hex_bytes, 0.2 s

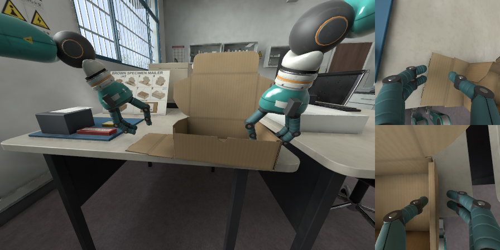R 210 143 313, 0 95 32, 98 6 -18, 36, tips 0 -27 146, 12 26 146, -12 26 147. L -158 131 395, 40 86 33, 91 -41 -2, 42, tips 0 30 145, 12 -29 147, -12 -29 147. Base. Head 7 18. Camera 184, 0 31 95, 100 0 0

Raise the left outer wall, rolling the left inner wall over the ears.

800800800800800800C6B80082A8008007DA8008007DA800800800800800800800AB8800800800800800800800800800800800800800800
